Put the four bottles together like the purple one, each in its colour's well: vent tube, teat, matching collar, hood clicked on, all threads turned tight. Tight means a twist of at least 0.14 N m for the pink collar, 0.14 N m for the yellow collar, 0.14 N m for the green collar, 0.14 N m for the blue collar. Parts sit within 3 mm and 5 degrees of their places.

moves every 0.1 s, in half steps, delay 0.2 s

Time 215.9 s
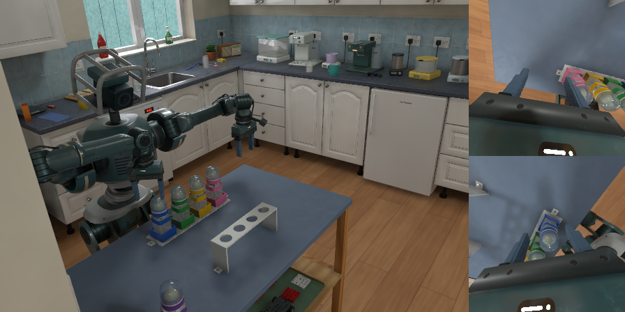C525 R416667525501600500400501500072e356612481 L502669615500600500437500422070e485638683

R443494408
R443494408e408538498
R443494411500500503500e415534504
R443494411
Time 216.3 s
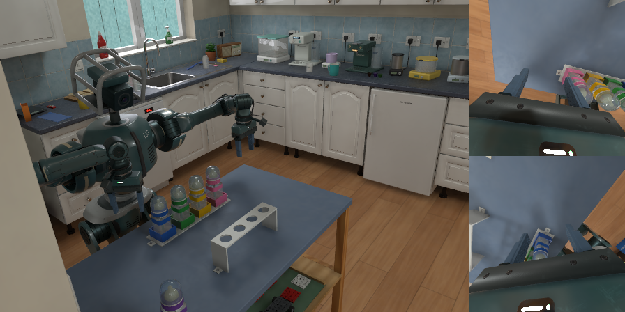C525 R405666508501600500400501500072e340619478 L502669615500600500437500422070e485638683

R446496414
R455502424500500500500
R464508441
R480512463
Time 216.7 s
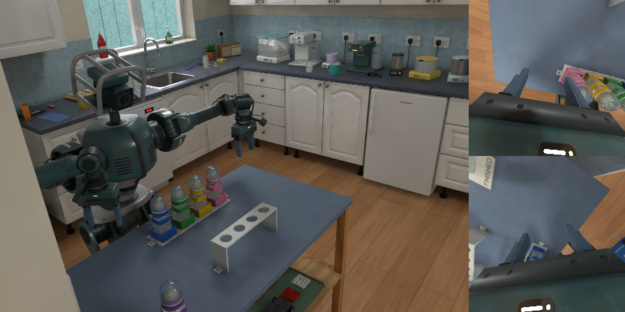C525 R392666489500600501400500500072e322627479 L502669615500600500437500422070e485639683

R491514481
R497510494
R499504499
hold
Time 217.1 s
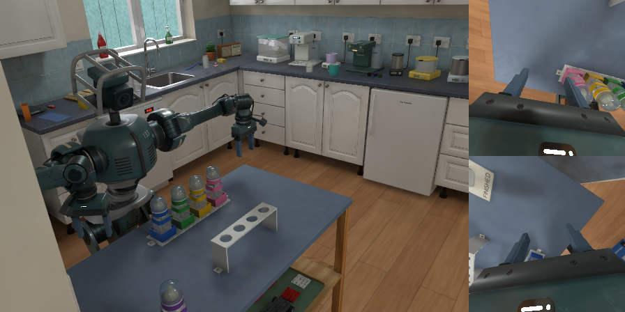C525 R388668482500600501400500500072e316632480 L502669615500600500437500422070e485639683

hold
hold
hold
hold
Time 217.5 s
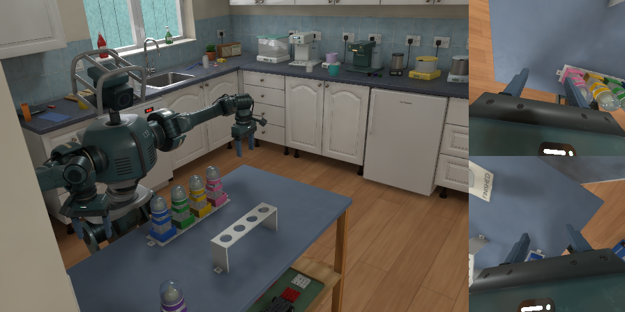C525 R388669482500600500400500500072e316632481 L502669615500600500437500422070e485639683

hold
hold
hold
hold
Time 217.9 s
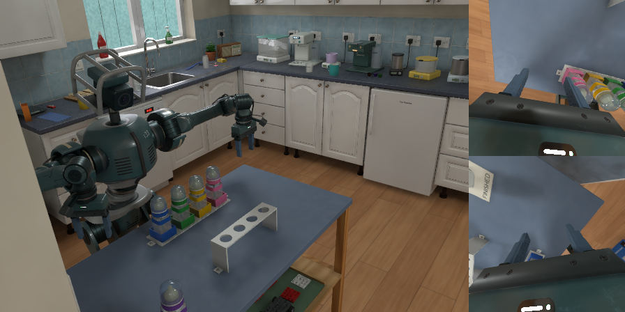C525 R388669482500600500400500500072e316632481 L502669615500600500437500422070e485639683

done
